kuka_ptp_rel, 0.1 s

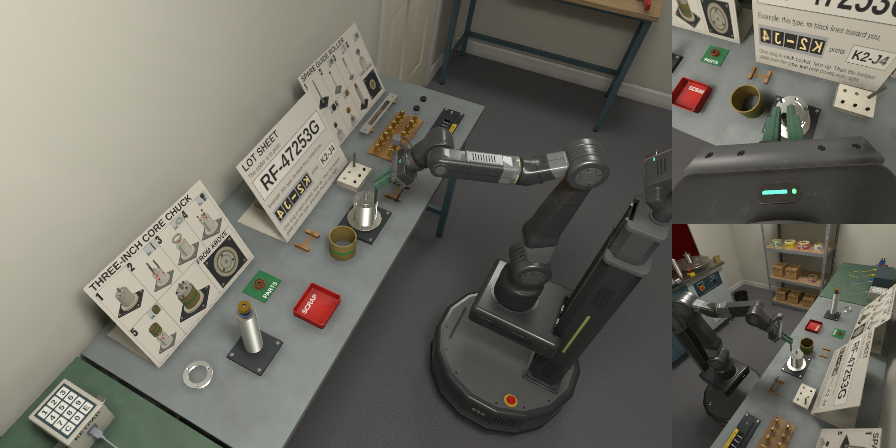R joints -26 5 81 0 50 0, 541 166 198, 63 31 -71, 44 -90 0, 8. Torso joints 185. Base. Camera 83 1158 1293, 34 -55 -76, -85 -52 0

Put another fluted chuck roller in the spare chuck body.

PTP_REL {A1 -0.01, A2 0.06, A3 0.26, A4 -0.01, A5 -0.32, A6 0.01}
GRIP(0.0)
